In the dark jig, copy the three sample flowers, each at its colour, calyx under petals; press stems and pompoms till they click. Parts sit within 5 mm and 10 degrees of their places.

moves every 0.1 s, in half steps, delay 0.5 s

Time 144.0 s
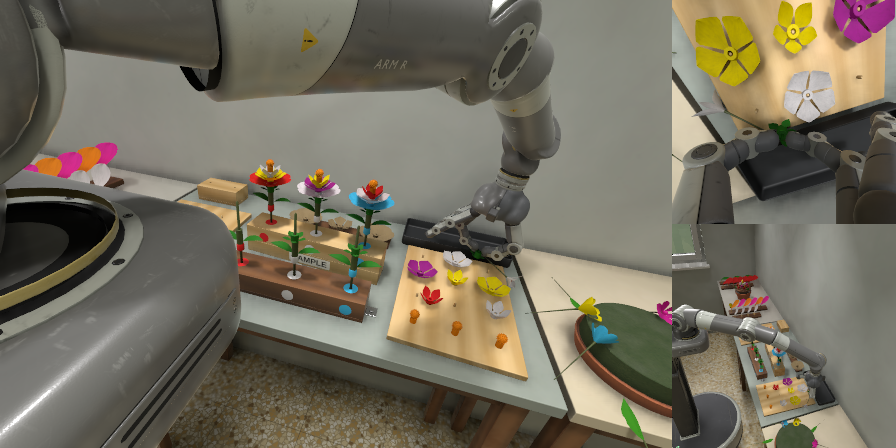C529 R595597412494600504422492562007t500482658i530615665m500512660r470613666e534492343

R487492523
R485494525
R486496522
R487496521
R489494519
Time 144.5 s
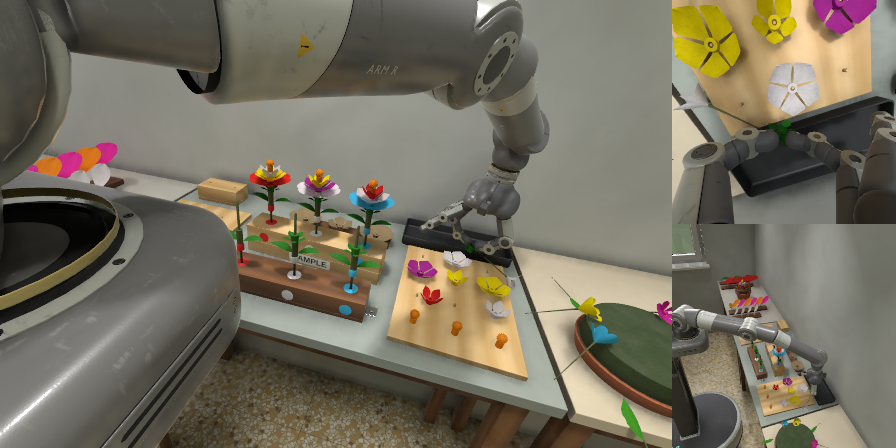C529 R591596417494600504422492562007t500482658i530615665m500512660r470613666e532494346

R493496512
hold
R498500501
hold
hold
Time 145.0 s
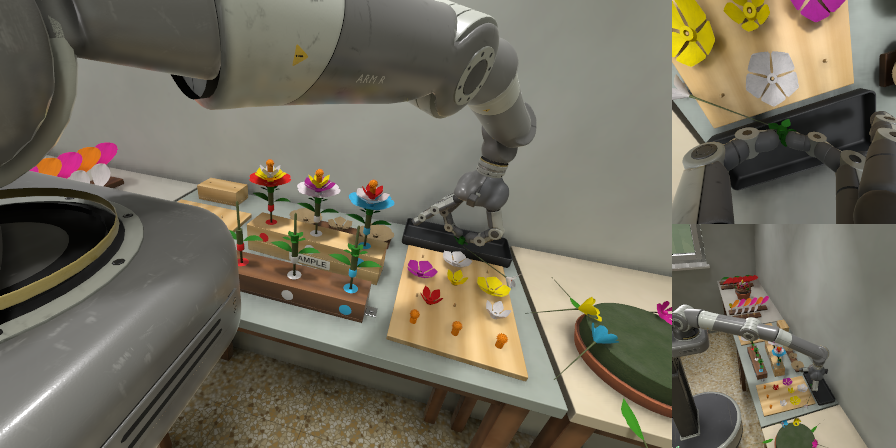C529 R588595423494600504422492562007t500482658i530615665m500512660r470613666e529497350

hold
R502480499
R500458500
R500444500
R497444499
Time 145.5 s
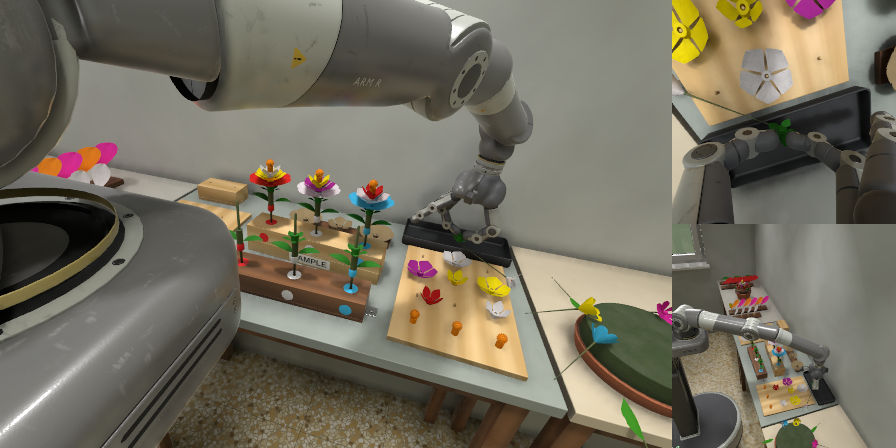C529 R587594425494600504422492562007t500482658i530615665m500512660r470613666e528498351

R494442499500502500500
R488438496
R478434496500504500500
R468434495e494422480
R452438494499504503500
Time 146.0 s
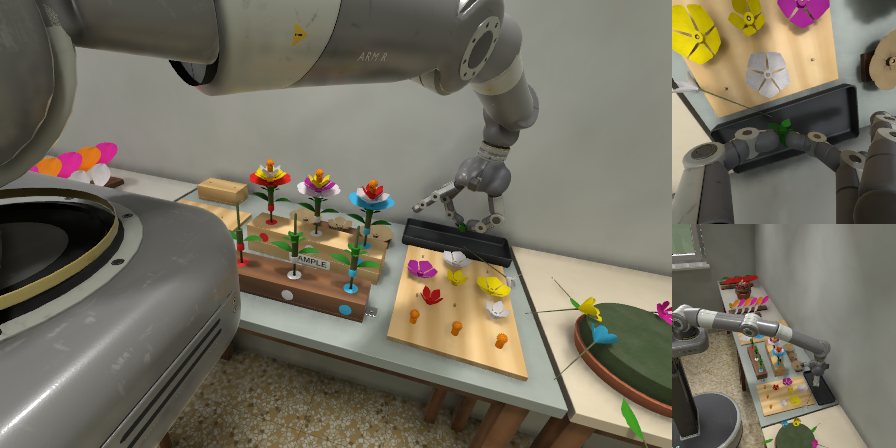C529 R587585425494600505422492562007t500482658i530615665m500512660r470613666e528491350

R437444489499504503500
R420454489500504500500
R407466488500504500500
R401474485498504501500
R398478485498504501500
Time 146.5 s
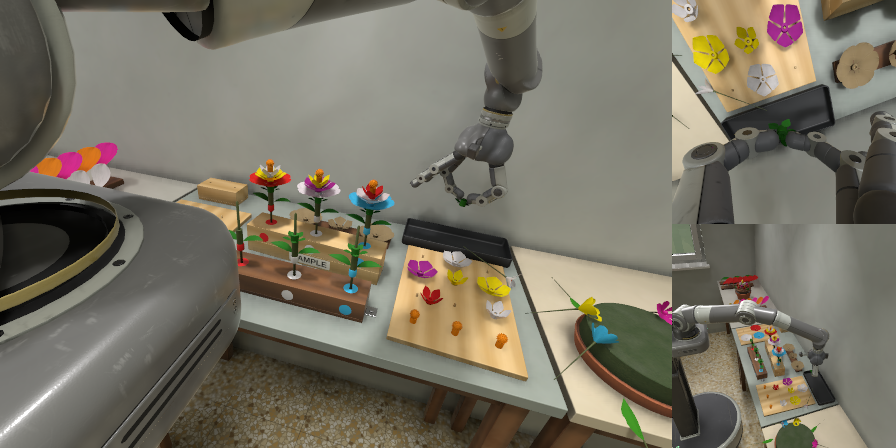C529 R581568424494600505423492564007t500482658i530615665m500512660r470613666e527471346

R396478486498506501500
R397478483498506501500
R399480479499504503500
R399480476499506503500
R399478472498506501500
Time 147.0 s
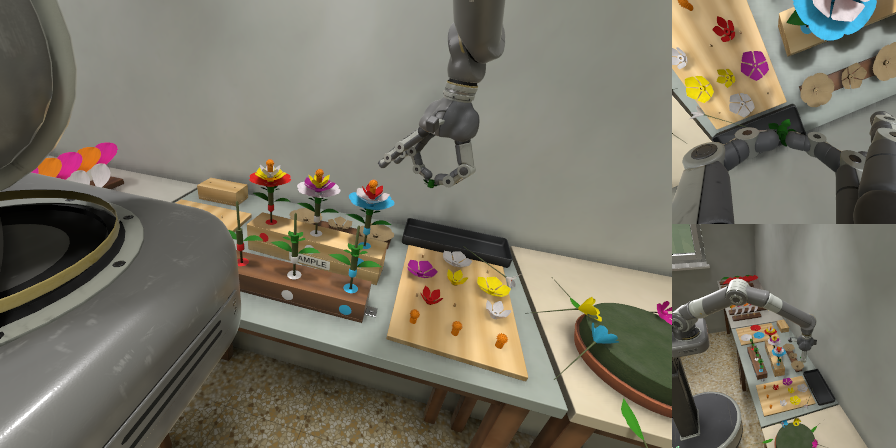C529 R557557420495600506426492567007t500482658i530615665m500512660r470613666e519446340

R398478470498504501500
R401478468498504501500
R404478466498506501500
R404478461498506501500
R404478459499506503500
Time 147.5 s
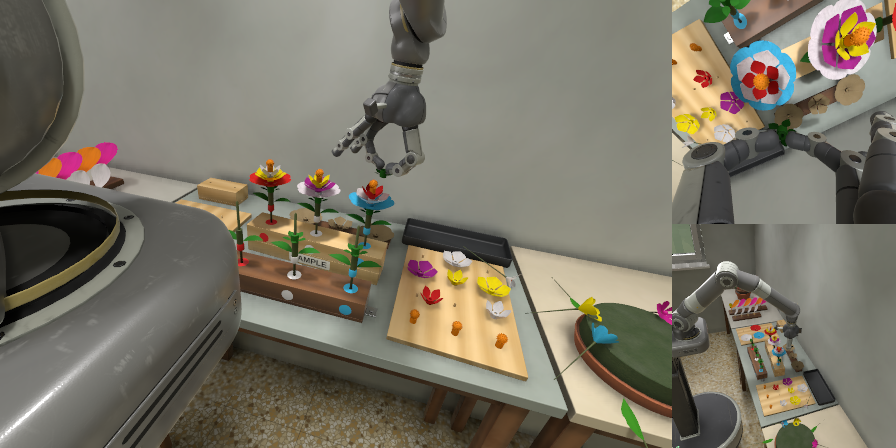C529 R528552415495600506430492571007t500482658i530615665m500512660r470613666e505429334

R405478456
R406480455498504501500
R408480454498506501500
R408482454500504500500
R408496454498504501500
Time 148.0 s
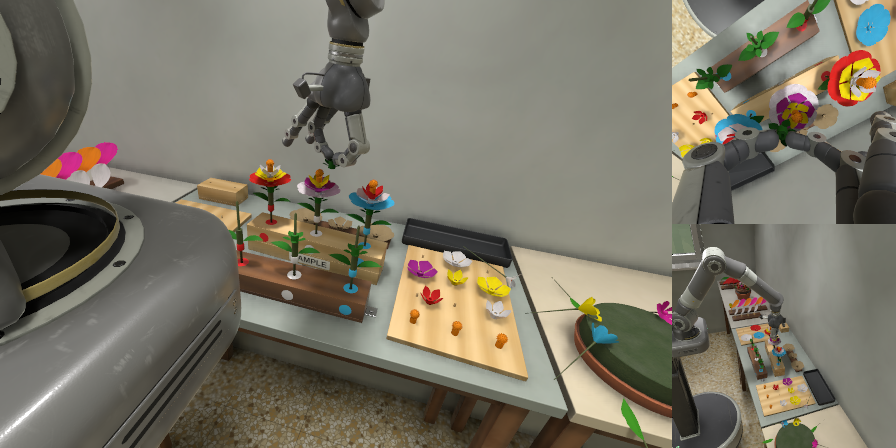C529 R500545405495600506434492575007t500482658i530615665m500512660r470613666e489415326

R412516456498504501500
R433546466498504501500
R458566478
R479562490499502503500
R493544497
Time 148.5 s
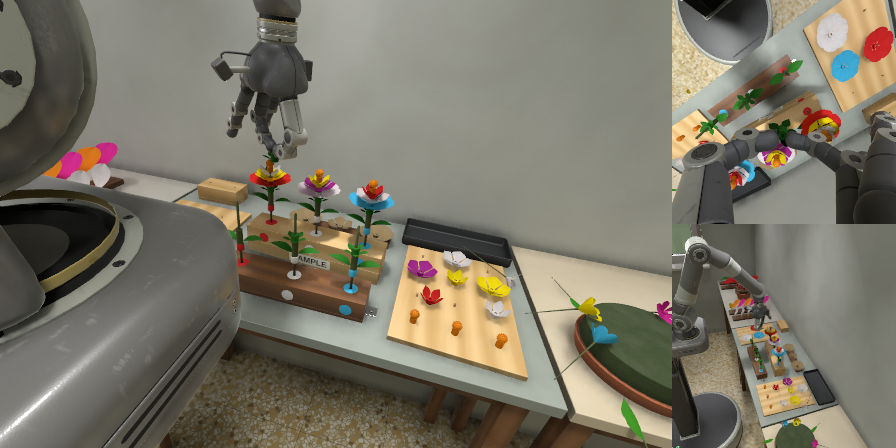C529 R474540392495600507437492578007t500482658i530615665m500512660r470613666e474406314

R499524498
R500510500
hold
R500500500
hold
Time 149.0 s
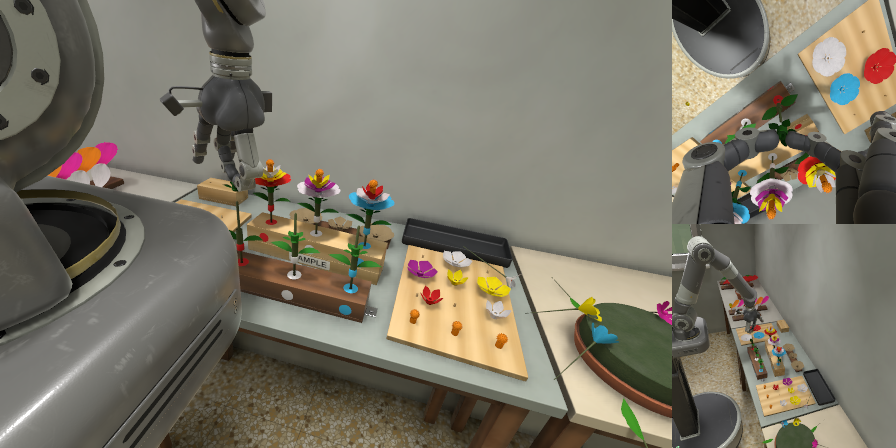C529 R460554385495600506440492580007t500482658i530615665m500512660r470613666e471407318

hold
R500504500497500492500
R498510501494500485500
R497514502495500489500
R498518501
R503522498
R502526499
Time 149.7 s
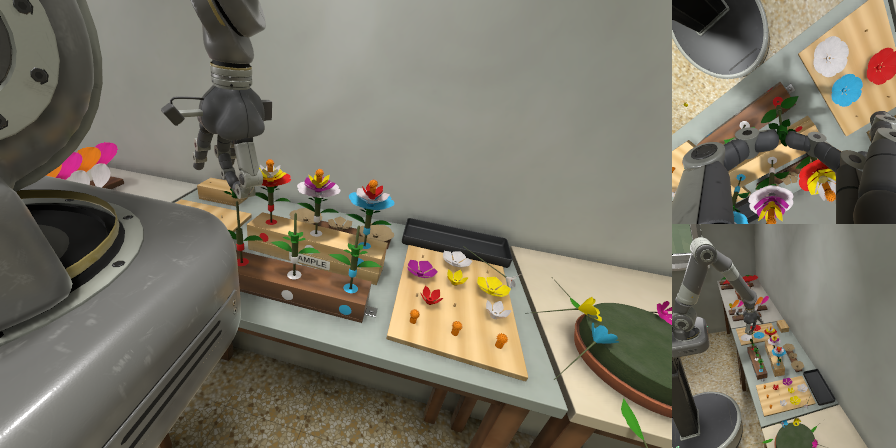C529 R460556385495600506440492580007t500482658i530615665m500512660r470613666e472408321

R498538501
R500550500
R500548500
R500538500
R500520500
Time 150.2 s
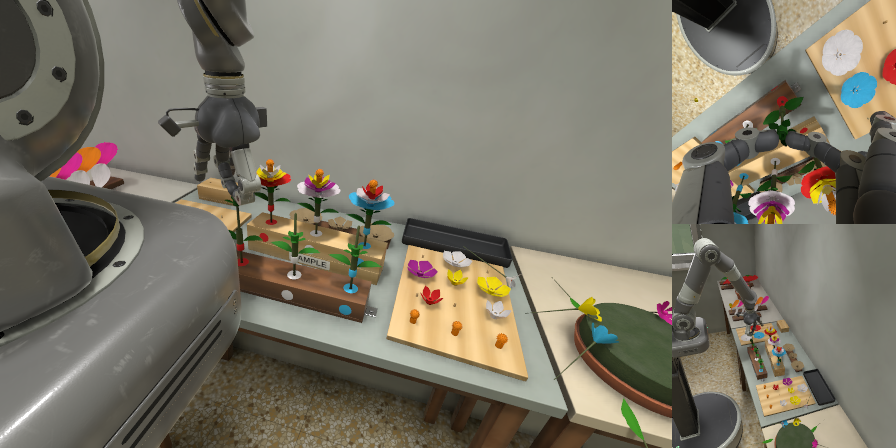C529 R461561385502600503440499580007t500482658i530615665m500512660r470613666e469411327

hold
hold
hold
Rt500501500
Rm500499500
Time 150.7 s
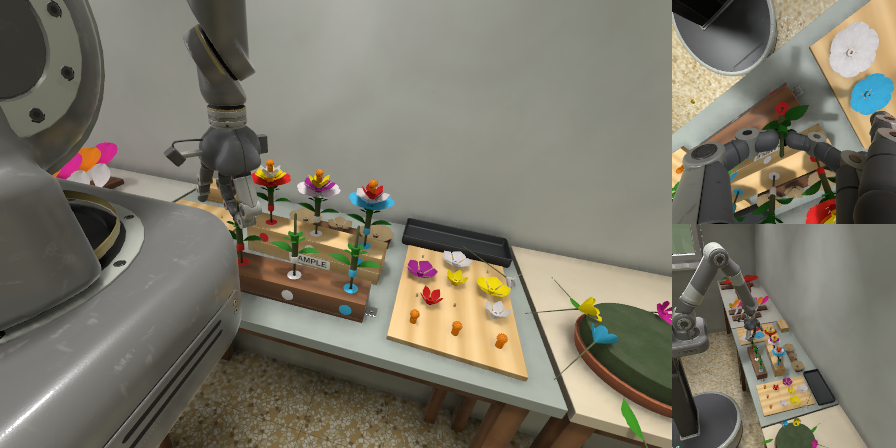C529 R460572385502600503440499580007t500482658i530615665m500512660r470613666e469416337

Rt500499500m500501500
Rt500498500m500503500
Rt500496500m500504500
Rt500493500i500504497m500510500r500505496
Rt500495500i500507494r500508494
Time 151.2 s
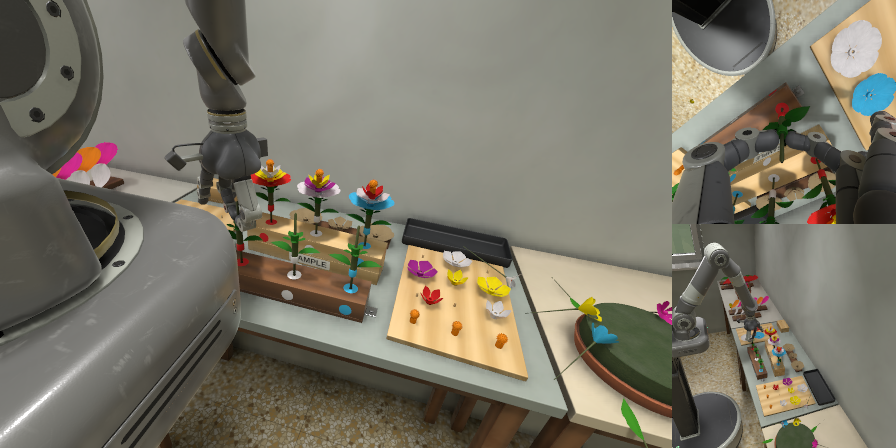C529 R460573385502600503440499580007t500482658i530615665m500512660r470613666e469417337

Ri500508493r500509493
Ri500506495r500507494
Ri500504497
R500496500i500502498
R500480500r500502499
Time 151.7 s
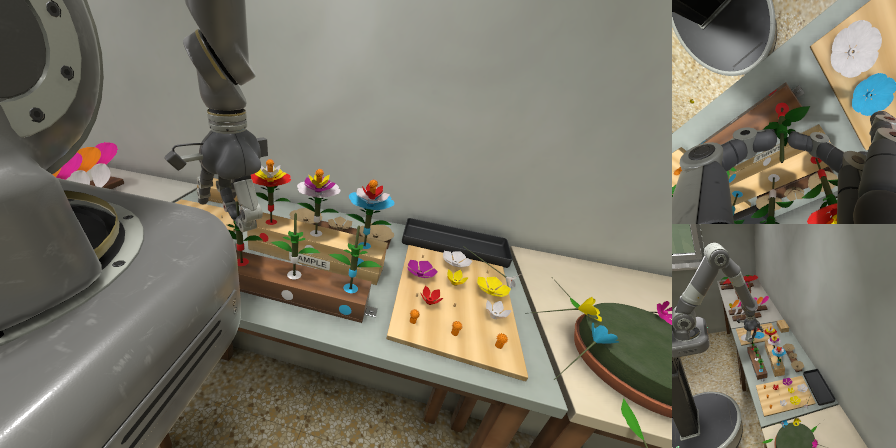C529 R460573385502600503440499580015t500478658i530615665m500517660r470614666e469417337

R501462497
R501444497i500505496
R500436500i500505496
R501446502
R501462502
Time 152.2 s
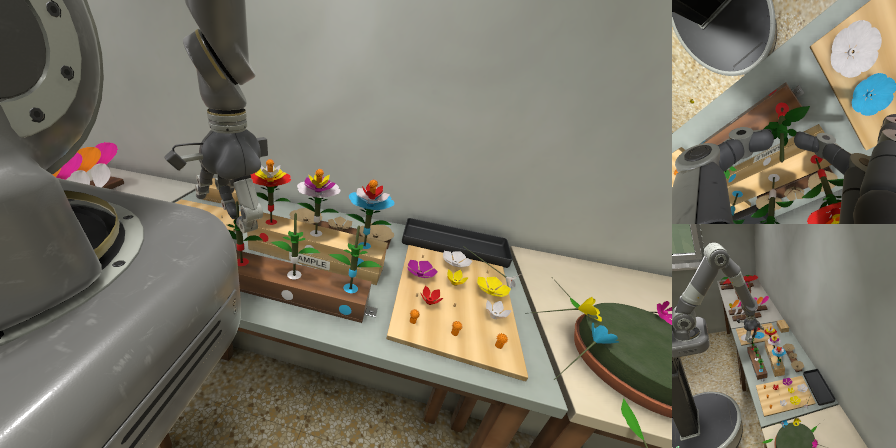C529 R460573385502600503440499580025t500475658i530625657m500523660r470623658e469416337

R498478501
R498490501
hold
hold
hold
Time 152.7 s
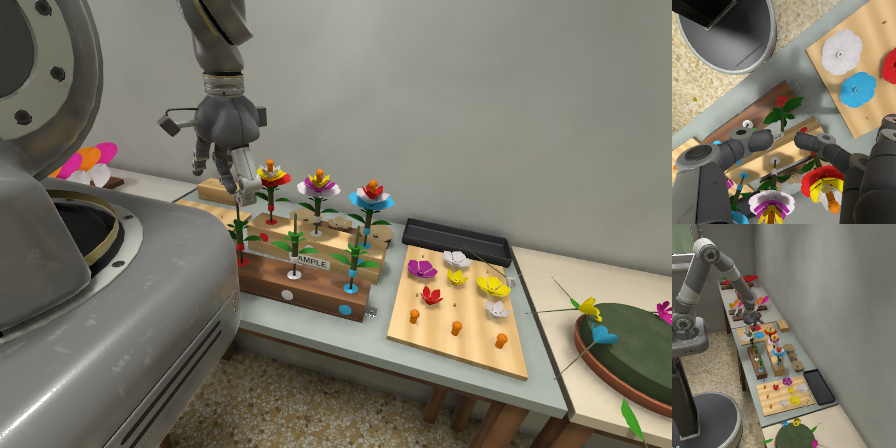C529 R460558385502600503440498580025t500475658i530624658m500523660r470625657e469410325

hold
hold
Rt500493508m500508507
Rt500475518m500529518
Rt500449520m500546519
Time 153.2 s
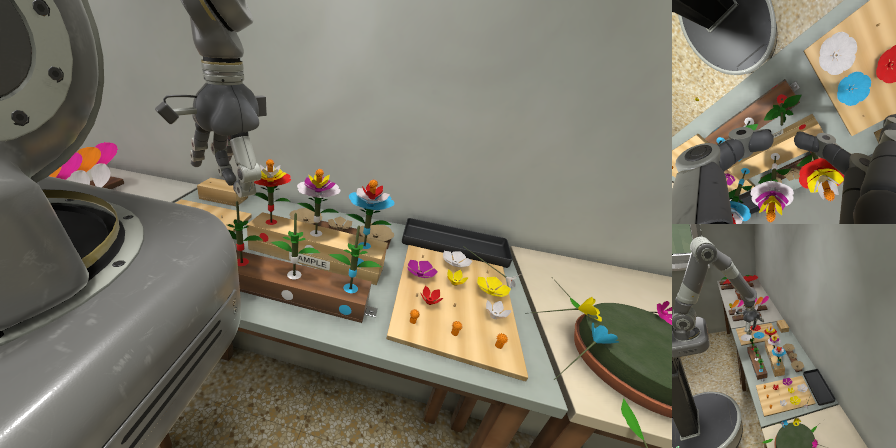C529 R460555385502600503440499580025t500475658i530625657m500523660r470625657e468408322

Rt500447511m500552510
Rt500456501
Rm500523497
Rt500488497
hold
R500498500t500503499m500496499
R491488501500496500500t500511499m500488500
